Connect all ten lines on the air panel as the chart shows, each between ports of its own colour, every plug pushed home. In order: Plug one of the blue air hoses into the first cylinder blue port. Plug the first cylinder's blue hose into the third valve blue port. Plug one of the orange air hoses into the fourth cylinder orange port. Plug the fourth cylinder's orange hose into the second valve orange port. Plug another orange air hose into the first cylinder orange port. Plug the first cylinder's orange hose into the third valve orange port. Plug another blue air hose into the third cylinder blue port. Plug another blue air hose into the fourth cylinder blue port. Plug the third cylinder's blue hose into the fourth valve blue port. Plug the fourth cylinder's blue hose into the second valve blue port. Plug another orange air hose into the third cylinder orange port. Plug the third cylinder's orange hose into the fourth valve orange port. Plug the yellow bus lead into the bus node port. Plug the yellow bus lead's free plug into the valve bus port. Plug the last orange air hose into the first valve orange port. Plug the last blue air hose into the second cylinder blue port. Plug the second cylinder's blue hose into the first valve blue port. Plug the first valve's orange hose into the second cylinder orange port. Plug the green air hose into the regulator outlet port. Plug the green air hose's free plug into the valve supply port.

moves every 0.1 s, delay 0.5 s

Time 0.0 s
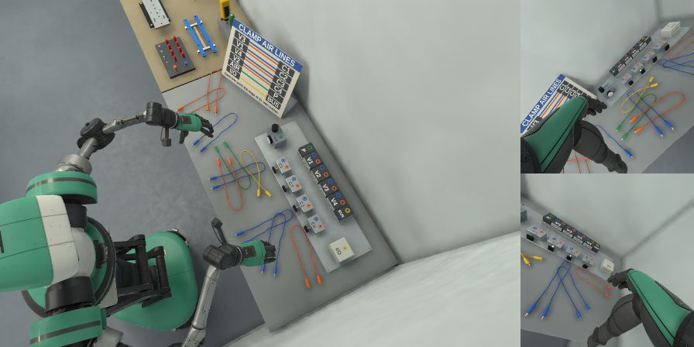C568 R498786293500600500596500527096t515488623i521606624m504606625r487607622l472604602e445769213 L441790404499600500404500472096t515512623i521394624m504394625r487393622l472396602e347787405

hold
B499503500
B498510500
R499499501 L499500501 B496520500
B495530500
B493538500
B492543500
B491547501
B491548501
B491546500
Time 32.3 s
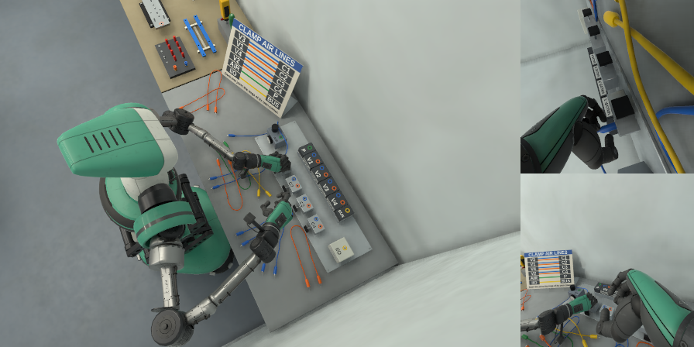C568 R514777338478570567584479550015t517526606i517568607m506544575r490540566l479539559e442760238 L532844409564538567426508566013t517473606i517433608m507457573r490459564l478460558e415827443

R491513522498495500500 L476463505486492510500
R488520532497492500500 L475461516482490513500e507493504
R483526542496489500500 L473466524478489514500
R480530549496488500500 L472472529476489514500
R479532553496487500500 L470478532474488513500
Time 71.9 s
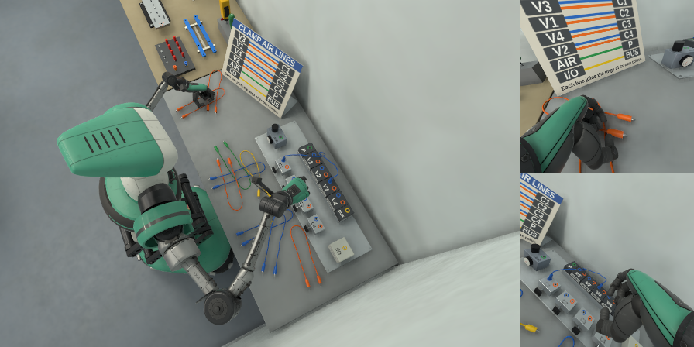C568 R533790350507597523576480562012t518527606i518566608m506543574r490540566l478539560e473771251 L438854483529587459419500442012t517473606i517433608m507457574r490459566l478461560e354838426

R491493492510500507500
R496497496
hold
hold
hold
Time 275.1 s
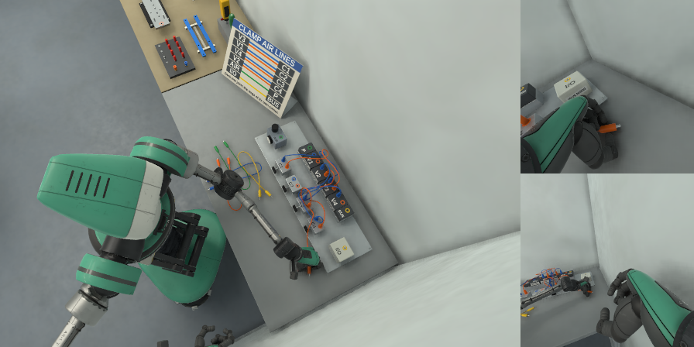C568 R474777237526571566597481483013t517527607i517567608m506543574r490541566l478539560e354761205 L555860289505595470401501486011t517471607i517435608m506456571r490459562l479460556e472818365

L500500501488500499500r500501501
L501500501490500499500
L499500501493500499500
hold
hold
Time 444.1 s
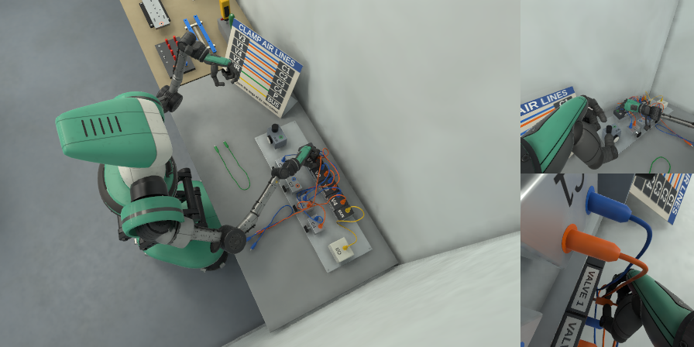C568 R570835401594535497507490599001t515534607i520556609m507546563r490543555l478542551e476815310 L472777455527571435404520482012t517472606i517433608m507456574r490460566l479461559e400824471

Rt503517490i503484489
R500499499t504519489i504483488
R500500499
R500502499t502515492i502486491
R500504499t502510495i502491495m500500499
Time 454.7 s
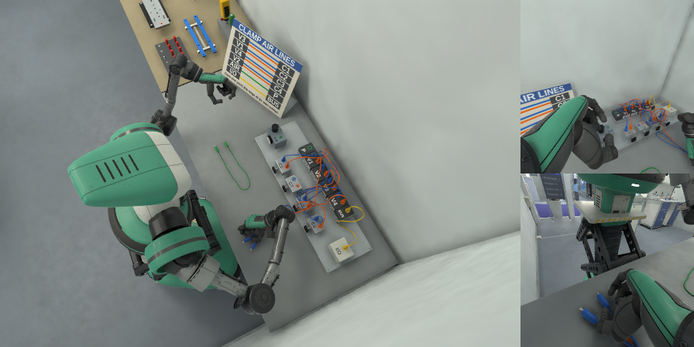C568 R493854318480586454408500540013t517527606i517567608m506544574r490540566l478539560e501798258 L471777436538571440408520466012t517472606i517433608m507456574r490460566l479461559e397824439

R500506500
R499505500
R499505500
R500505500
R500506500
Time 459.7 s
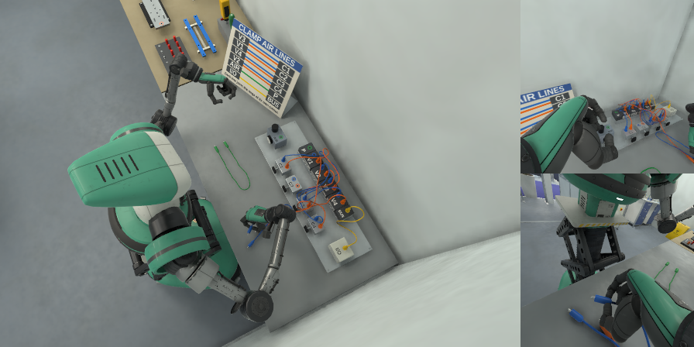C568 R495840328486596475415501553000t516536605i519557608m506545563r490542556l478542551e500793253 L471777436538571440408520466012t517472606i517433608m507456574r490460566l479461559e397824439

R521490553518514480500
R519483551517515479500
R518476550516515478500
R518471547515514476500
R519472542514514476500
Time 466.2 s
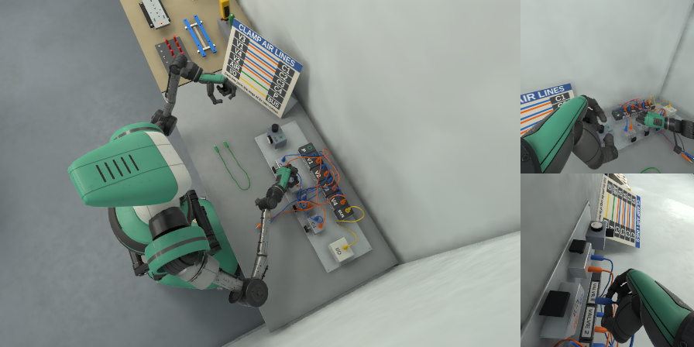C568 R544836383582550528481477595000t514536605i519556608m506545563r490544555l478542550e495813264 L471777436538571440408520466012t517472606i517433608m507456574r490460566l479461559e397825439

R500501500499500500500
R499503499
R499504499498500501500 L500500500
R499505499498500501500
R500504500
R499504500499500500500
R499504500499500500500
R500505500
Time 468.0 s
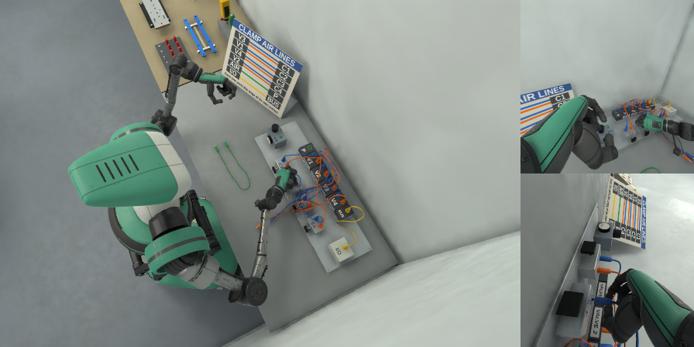C568 R544841383582551527481480596000t514535605i519556608m506545563r490544555l478542550e495814264 L471777436538571440408520466012t517472606i517433608m507456574r490460566l479461559e397825439

hold
hold
hold
R499498499
R499496499
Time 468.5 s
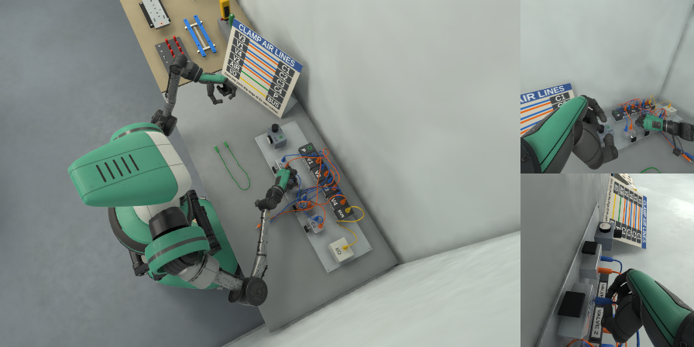C568 R544842383582551526481480596000t514535605i519556608m506545563r490544555l478542550e495814264 L471778436538571440408520466012t517472606i517433608m507456574r490460566l479461559e397825439

R500492500
R500489500
R499489500
R500491499t504514493i503486491m500500499
R500493500t504509496i502490494
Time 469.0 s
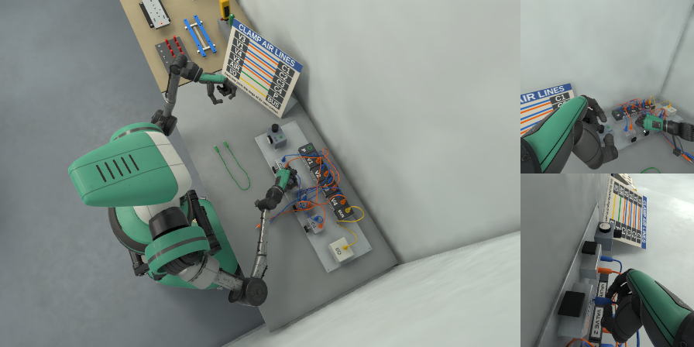C568 R544841383582551526481480596000t515535606i519556608m506545563r490544555l478542550e495814264 L471777436538571440408520466012t517472606i517433608m507456574r490460566l479461559e397825439

R500495500t504508497i502491495
hold
hold
hold
hold
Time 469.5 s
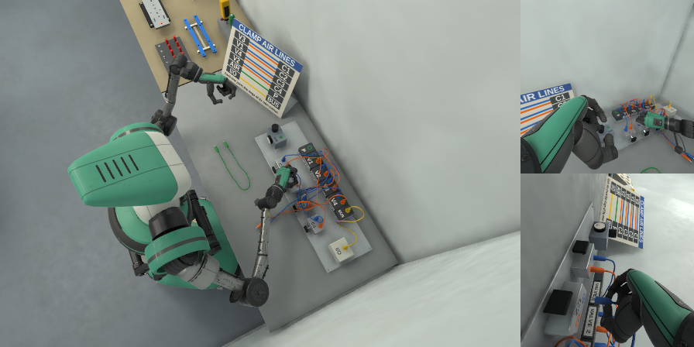C568 R544837383582551526481480596000t515535606i518556608m506545562r490544555l478542550e496812264 L471777436538571440408520466012t517472606i517433608m507456574r490460566l479461559e397825439

hold
hold
hold
R501501500498500500500
R502503501495500501500
R502504502493499501500
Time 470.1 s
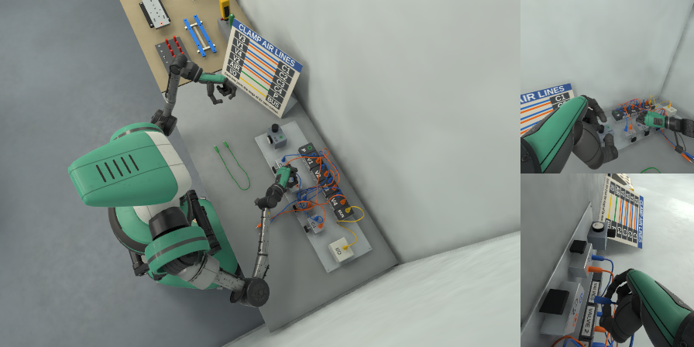C568 R544836383582551526481480596001t516534606i520556609m506545562r490544555l478542550e496811264 L471777436538571440408520466012t517472606i517433608m507456574r490460566l479461559e397825439

R502504502493499501500
R501505501494500501500
R501505500
R500505500499500500500
R500505500
R499504500
R500504500
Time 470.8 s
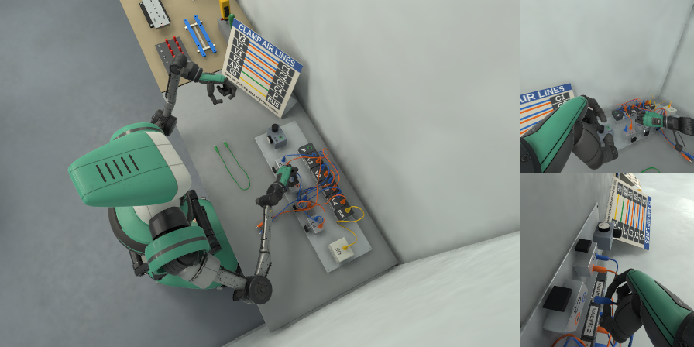C568 R544838383581554523481488597001t516534606i520556609m506545562r490544555l478542550e499809266 L471777436538571440408520466012t517472606i517433608m507456574r490460566l479461559e397825439

R500504500
R500506500
R500507500t502511495i501489493m500500501
R500508499t503512494i502487492
R500499500t504515493i503485491
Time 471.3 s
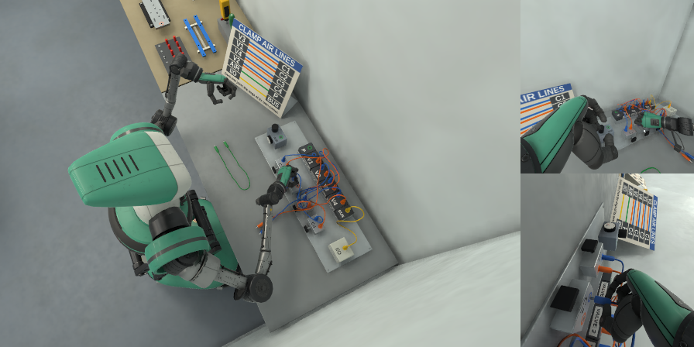C568 R545840383581555521481491598001t516534606i520556609m506545562r490544555l478542550e499809267 L471777436538571440408520466012t517472606i517433608m507456574r490460566l479461559e397825439

hold
hold
hold
hold
hold
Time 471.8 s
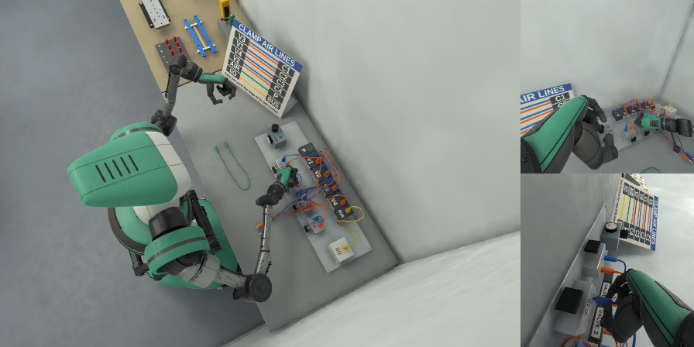C568 R544842383581555521481490598001t515535605i518556608m506545563r490544555l478542550e499810267 L470777436538571440408520466012t517472606i517433608m507456574r490460566l479461559e397825439

R500499499t503512495i503488493m500500499
hold
R500500499t503513494i503487492
R500502499t502509496i502490494
R500504499
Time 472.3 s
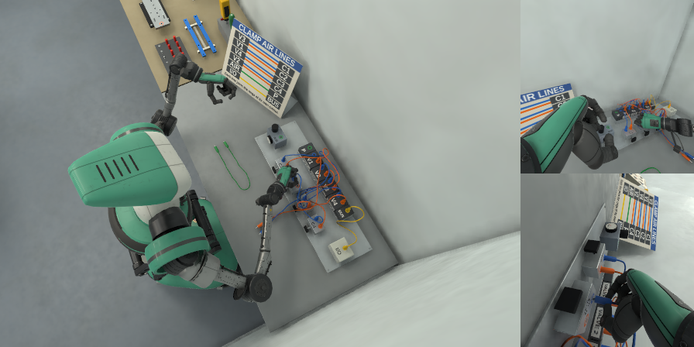C568 R545842383581555521481491598001t516535606i518556609m506545563r490544555l478542550e499810267 L471777436538571440408520466012t517472606i517433608m507456574r490460566l479461559e397825439

R500505500
R500507500t503510496
R500508499t503512495i503487492m500500501
R500510499t504513494i503486491
R500511499t504515493i503484490
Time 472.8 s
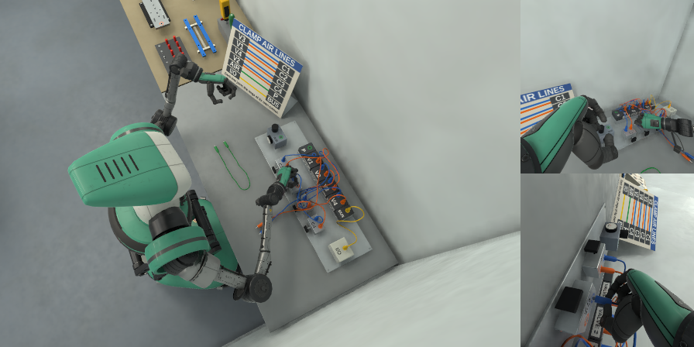C568 R544842383581555521481490598001t515535606i518556609m507545562r490544555l478542550e499810267 L471777436538571440408520466012t517472606i517433608m507456574r490460566l479461559e397825439

R500512499t505516492i504483489
R501511499t506517491i504482488
R501512498t506517491
R501514498
R501501500500500500500
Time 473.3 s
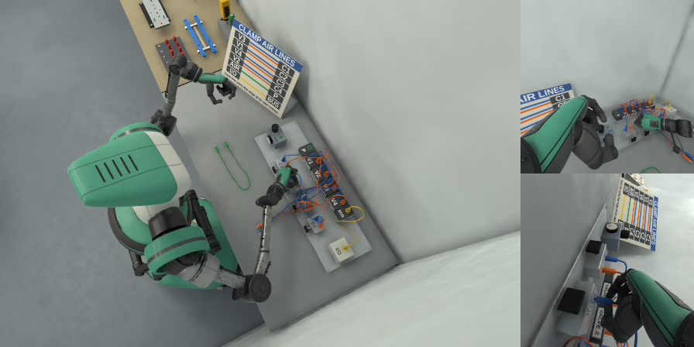C568 R544843383581555521481490598000t514535605i519556608m506545563r490544555l478542550e498810267 L470777436538571440408520466012t517472606i517433608m507456574r490460566l479461559e397825439

R501500499499500501500
hold
hold
hold
hold
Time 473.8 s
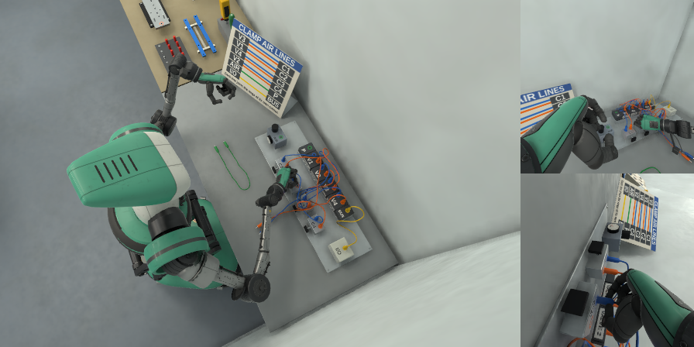C568 R544844383581554522481489598000t513536604i519556608m506545563r490544555l478542550e498811267 L470777436538571440408520466012t517472606i517433608m507456574r490460566l479461559e397825439

hold
R500502499499500500500t504512494i502488492m500500502r500499502l500499501
Rt503502499i500499497m500499507r500498505l501498505
Rt503493501i498509499m500499507r500496507
Rt502492502i496510500m500500506r500499505l501499507
Rt501491502i497509500m500500506r500500503
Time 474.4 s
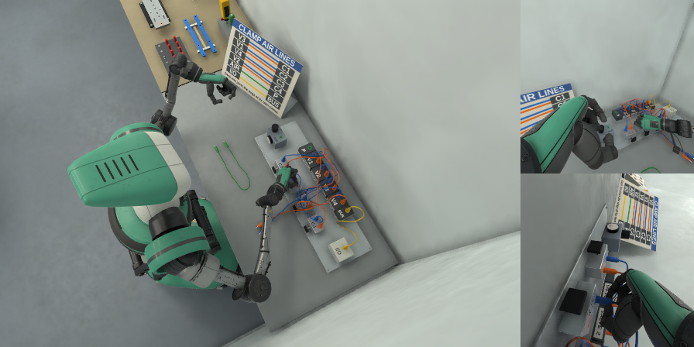C568 R544843383581555522481490598000t515536605i519556608m506545563r490544555l478542550e498811267 L471777436538571440408520466012t517472606i517433608m507456574r490460566l479461559e397825439

Rt500497501i499504501r500500503
Ri500501500m500500504r500500504
Ri500499500m499500503
R500499500r500500501
R499496500
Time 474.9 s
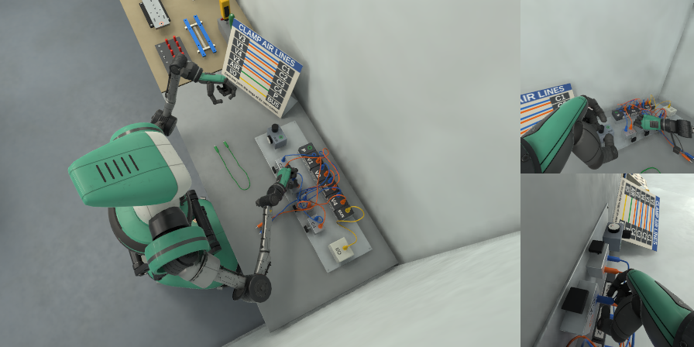C568 R545844383581555521481491598011t518529606i518565607m507544571r490541562l479539557e498810267 L471777436538571440408520466012t517472606i517433608m507456574r490460566l479461559e397825439

R497491500
R495487499m500501501
R490482497m500501500
R485479495m500500499
R481474493500501501500
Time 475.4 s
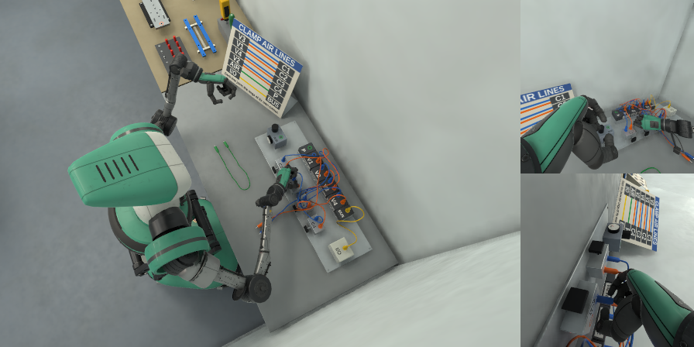C568 R544843383581555521481491598013t518527607i517567608m506543575r490541566l479539559e498810267 L471777436538571440408520466012t517472606i517433608m507456574r490460566l479461559e397825439

R479469490500502502500
R482463487499503503500
R487459484499503505500
R493459484499504506500
R497463485500504506500
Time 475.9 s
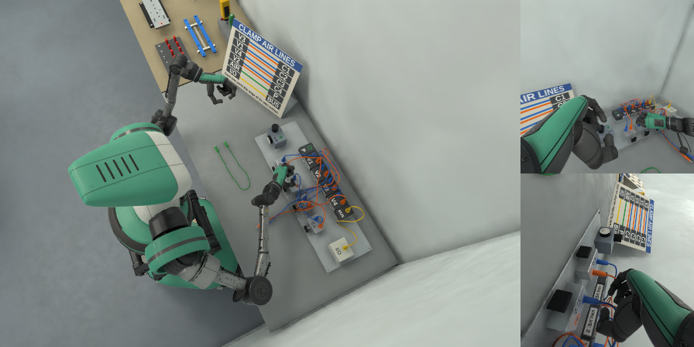C568 R539835382581555521481491598013t518527607i517567608m506543575r490540566l479539559e499808265 L471777436538571440408520466012t517472606i517433608m507456574r490460566l479461559e397825439

R499472489500503504500
R500482492500502503500e503487497
R500491496
R500497499
hold
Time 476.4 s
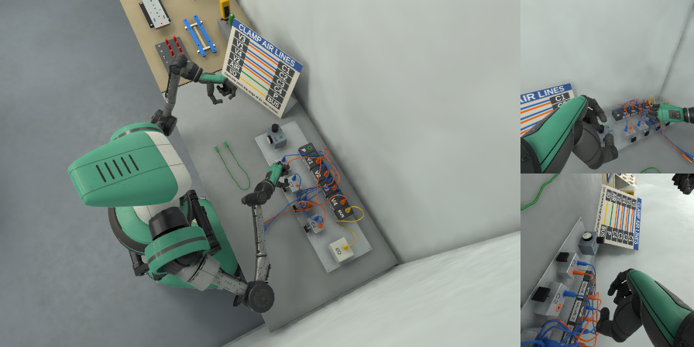C568 R532815374577561517487490599013t518527607i517567608m506543575r490540566l479539559e501801260 L471777436538571440408520466012t517472606i517433608m507456574r490460566l479461559e397825439

hold
B500502500
B500510500
B500522500
B500534500
B499544500
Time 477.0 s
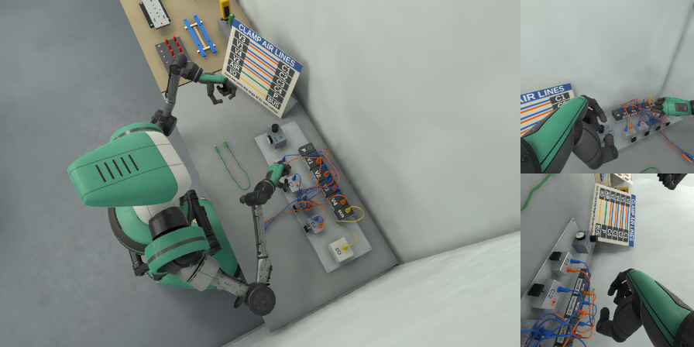C568 R532809371575564515490489599013t518527607i517567608m506543575r490540566l479539559e502796258 L471777436538571440408520466012t517472606i517433608m507456574r490460566l479461559e397825439

B499550500
B499553500
B500552500
B499549499
B499543500
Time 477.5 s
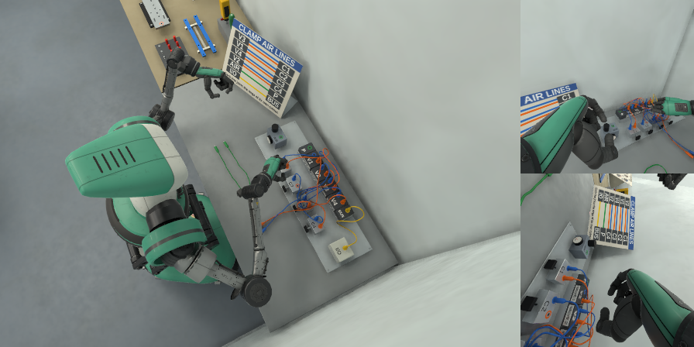C568 R527809380575564515490489599013t518527607i517567608m506543575r490540566l479539559e499796265 L466777445537571440408520466012t517472606i517433608m507456574r490460566l479461559e393824447

B500533500
B500521500
hold
hold
hold
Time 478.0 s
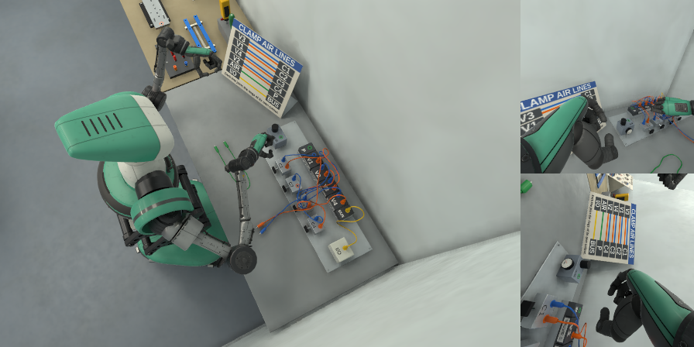C568 R515809405575564515490490599013t518527607i517567608m506543575r490540566l479539559e487796289 L455778470537571440408520466012t517472606i517433608m507456574r490460566l479461559e382824470

hold
hold
hold
hold
hold
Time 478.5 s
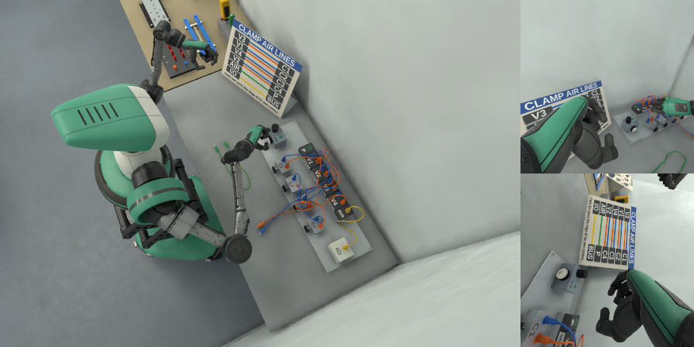C568 R512809411576564515490489599013t518527607i517567608m506543575r490540566l479539559e483796298 L451777475537571440408520466012t517472606i517433608m507456574r490460566l479461559e377825479

R503502493500501502500
R506504486500503505500
R512505473501507510500
R517507460502510514500
R521508448503512517500
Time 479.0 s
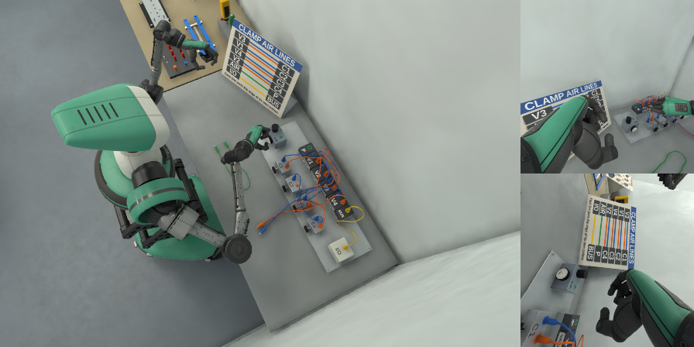C568 R512809411575564515490489599013t518527607i517567608m506543575r490540566l479539559e483796298 L451777476537571440408520466012t517472606i517433608m507456574r490460566l479461559e377825479

R521509441504514520500
R515514440506515521500
R506520442507515520500
R495527444508514520500
R486531445509514519500
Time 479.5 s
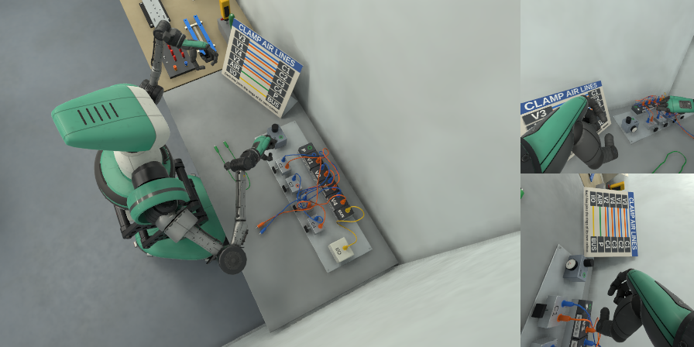C568 R518813397566575508503487599013t518527607i517567608m506543575r490540566l479539559e479792289 L451777476537571440408520466012t517472606i517433608m507456574r490460566l479461559e377825479

R481529444510514519500
R479523443511514518500e454452483
R480519447511513516500e459464490
R483517452511512513500e461484491
R486522459510511511500e467504491
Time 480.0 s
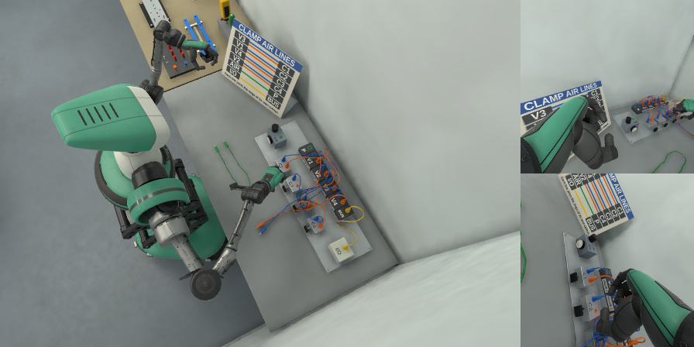C568 R520823367536593506533481592013t518527607i517567608m506543575r490540566l479539559e461776268 L451777476537571440408520466012t517472606i517433608m507456574r490460566l479461559e377825479

R489529468509509509500e475519491
R492533478506506507500e487523494
R495532489503502504500e499519497
R497526496501501502500
R499517499
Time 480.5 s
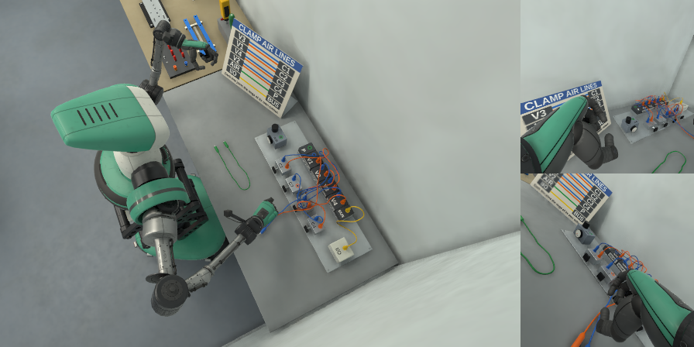C568 R509835340513597520560476577013t518527607i517567608m506543575r490540566l479539559e439756259 L451778476537571440408520466012t517472606i517433608m507456574r490460566l479461559e377824479

R499509499
hold
hold
hold
hold
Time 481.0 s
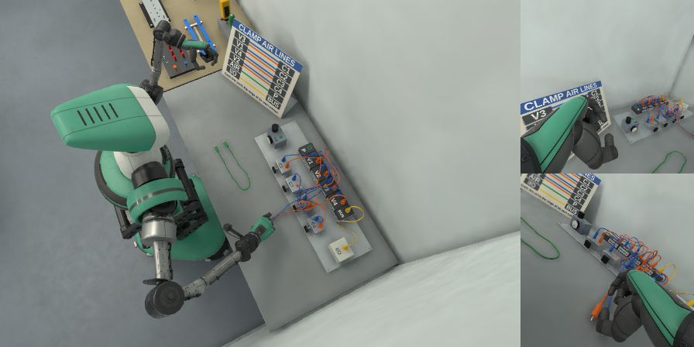C568 R506850332507596527568476570013t518527607i517567608m506543575r490540566l479539559e433765256 L451777476537571440408520466012t517472606i517433608m507456574r490460566l479461559e377824479

hold
R500499501
hold
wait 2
R501501500
R503502500
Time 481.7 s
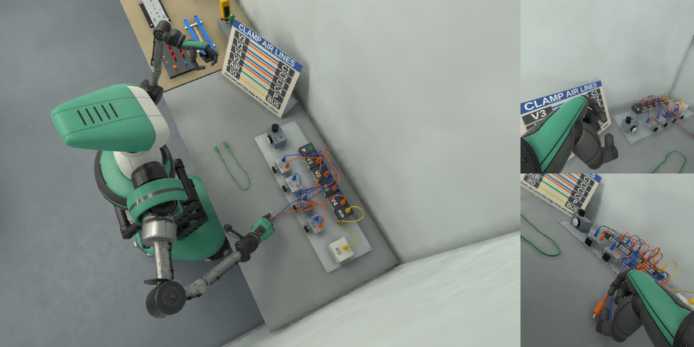C568 R506851332507596527568476570013t518527607i517567608m506543575r490540566l479539559e434766256 L451777476537571440408520466012t517472606i517433608m507456574r490460566l479461559e377824479

R504502500
R505502500500499500500
R505503500
R505503501
R505503500
R505502500
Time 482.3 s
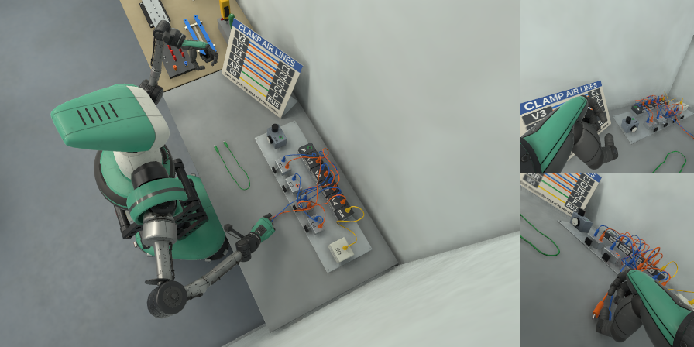C568 R507852332507596527568476570013t518527607i517567608m506543575r490540566l479539559e435766257 L451777476537571440408520466012t517472606i517433608m507456574r490460566l479461559e377824479

R504503500501500500500
R502504500
R500504500
R499505500
R500505500
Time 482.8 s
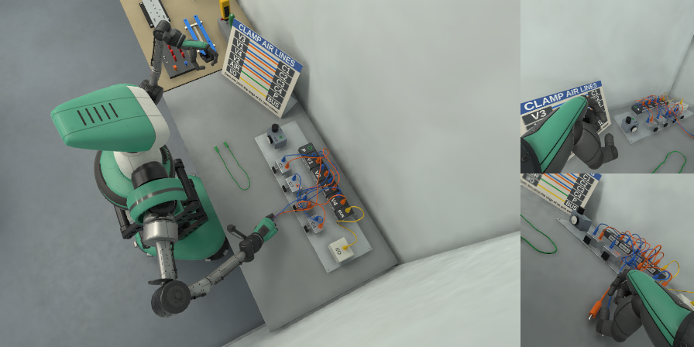C568 R509853332506596527567476570013t518527607i517567608m506543575r490540566l479539559e437768257 L451777476537571440408520466012t517472606i517433608m507456574r490460566l479461559e377824479

R500499500t499500500
hold
hold
hold
hold
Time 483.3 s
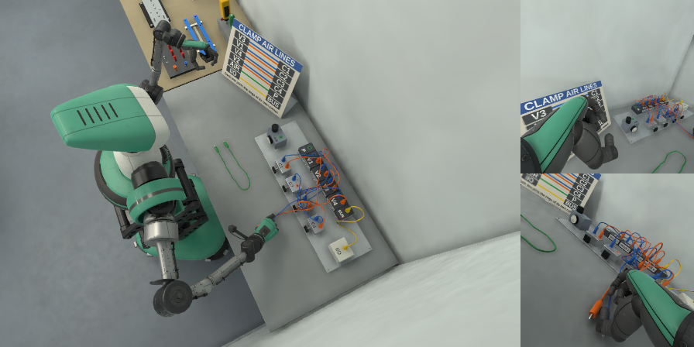C568 R510855333506596528567475570012t518528607i517567608m506543575r490540566l479539559e438770257 L451777476538571440408520466012t517472606i517433608m507456574r490460566l479461559e377824479

hold
R500500500
R499500501
R498500503
R498501503
R499502501
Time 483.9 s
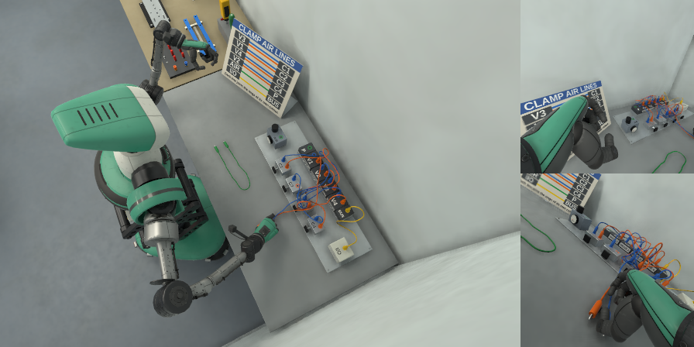C568 R510855333506596528567475570012t517528607i517567608m506543575r490540566l479539559e438769257 L451777476537571440408520466012t517472606i517433608m507456574r490460566l479461559e377824479

R501503499
R502503498
R502502497
R503501497
R504500497
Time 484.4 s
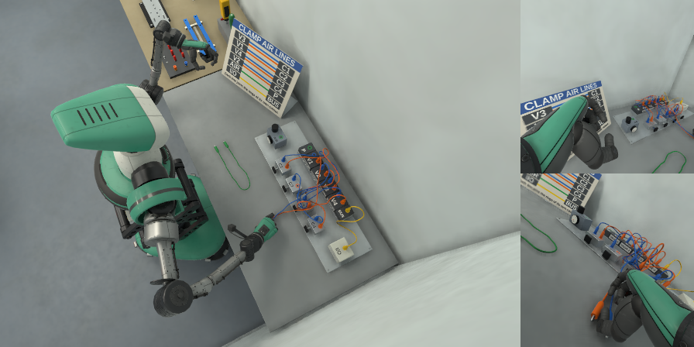C568 R509855334506596528567475570012t517528607i517567608m506543575r490540566l479539559e438769257 L451777476537571440408520466012t517472606i517433608m507456574r490460566l479461559e377824479

R504499497
R504500496
R504500495
R504500496
R505500496
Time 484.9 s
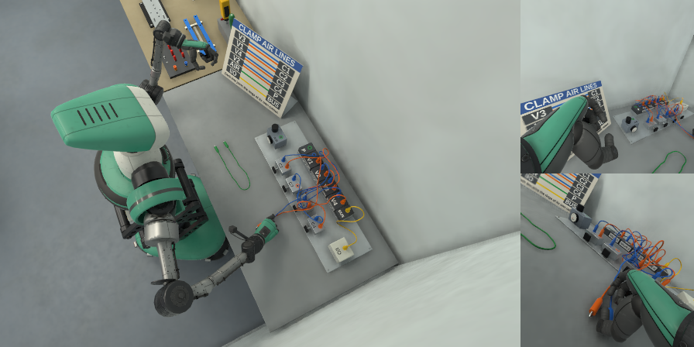C568 R510856332506596528567476570012t517528607i517567608m506543575r490540566l479539559e438770257 L451777476537571440408520466012t517472606i517433608m507456574r490460566l479461559e377824479

R505500496
R504499496
R504500496
R504500495
R504500496
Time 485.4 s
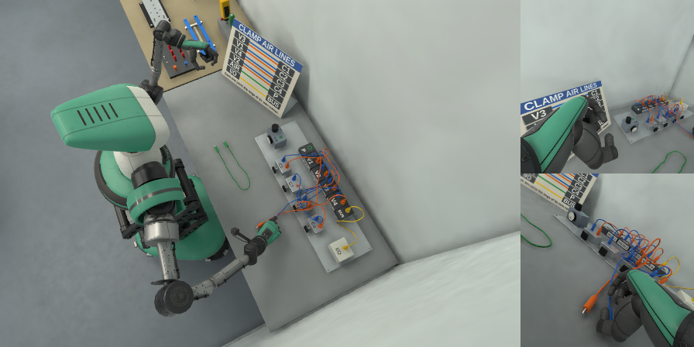C568 R513856330506596528567475570012t517528607i517567608m506543575r490540566l479539559e438771257 L451777476537571440408520466012t517472606i517433608m507456574r490460566l479461559e377824479

R504499496
R504500496
R504500496
R505500496
R504499496
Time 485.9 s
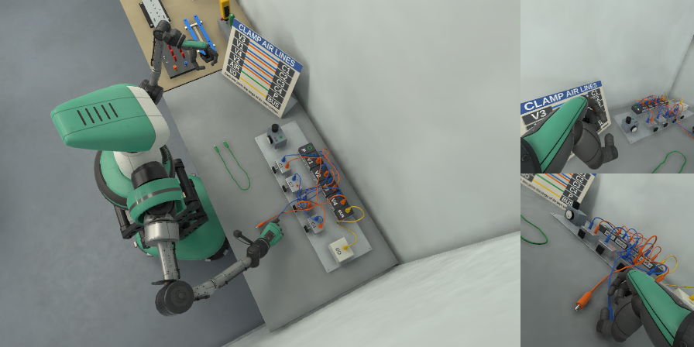C568 R515856328506596528567475570012t517528607i517567608m506543575r490540566l479539559e439772257 L451777476537571440408520466012t517472606i517433608m507456574r490460566l479461559e377824479

R502500497
hold
R500500500
hold
hold
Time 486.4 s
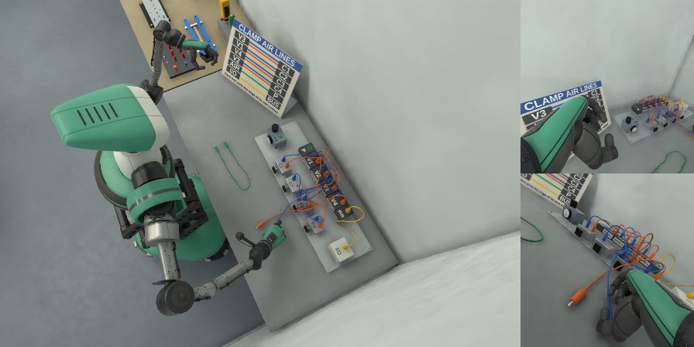C568 R517856326506596528567475570012t517528607i517567608m506543575r490540566l479539559e439773257 L451777476537571440408520466012t517472606i517433608m507456574r490460566l479461559e377824479

hold
R499497501
R497494503
R495486504
R495478505
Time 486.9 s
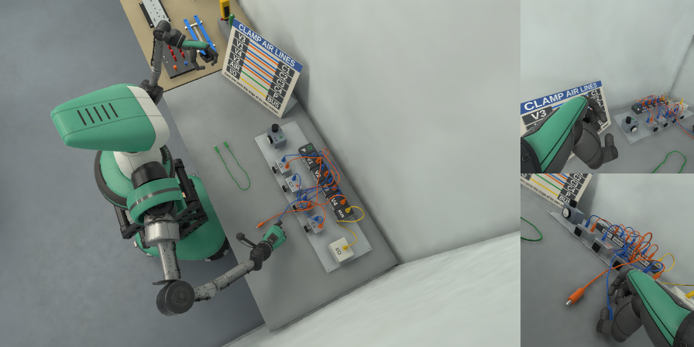C568 R518856326506596528567475570012t517528607i517567608m506543575r490540566l479539559e439773257 L451777476537571440408520466012t517472606i517433608m507456574r490460566l479461559e377824479

R495473504
R496472503
R498482502
R500493501
hold
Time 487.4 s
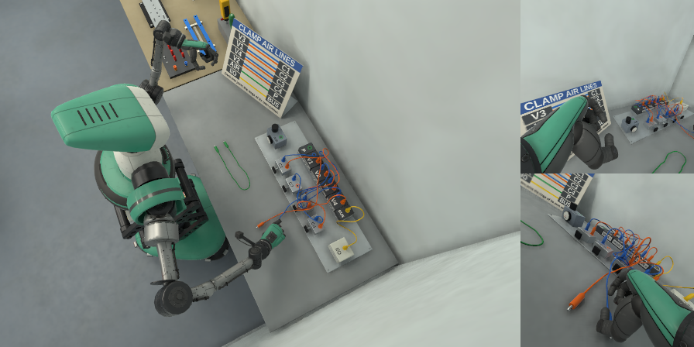C568 R516852327506596528567475570012t517528607i517567608m506543575r490540566l479539559e438772257 L451777476537571440408520466012t517472606i517433608m507456574r490460566l479461559e377824479

hold
hold
R499498502500498500500
R499496504500495501500
R500492506500490503500
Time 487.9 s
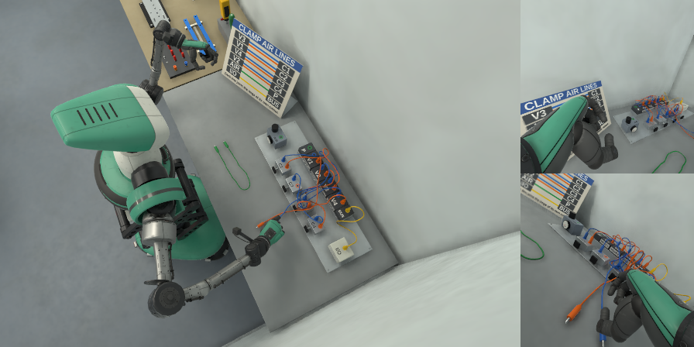C568 R515843328506596528567475570012t517528607i517567608m506543575r490540566l479539559e434768256 L451777476537571440408520466012t517472606i517433608m507456574r490460566l479461559e377824479

R501488509500485504500
R501485513500479505500
R500482515500476505500
R500481516499475506500
R500481516498475506500
R500483515498478505500
